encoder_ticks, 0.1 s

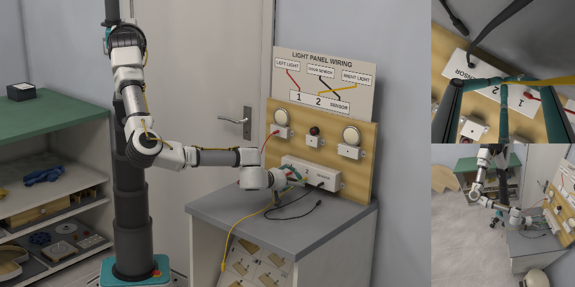R joints 4 51 -20 93 114 -26 -160, 622 -293 51, 73 60 -33, -64 77 0, 3, tips 0 -8 197, 6 4 198, -7 6 198. Torso joints 500. Base. Camera 101 -2185 927, 10 93 -35, 99 -11 0
2099,2633,1825,3107,3346,1750,225,3,0,-8,197,6,4,198,-7,6,198,500,0,0,2048

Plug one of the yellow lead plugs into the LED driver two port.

2111,2629,1813,3105,3337,1753,234,29,0,13,188,-21,-12,183,21,-12,183,500,0,0,2048
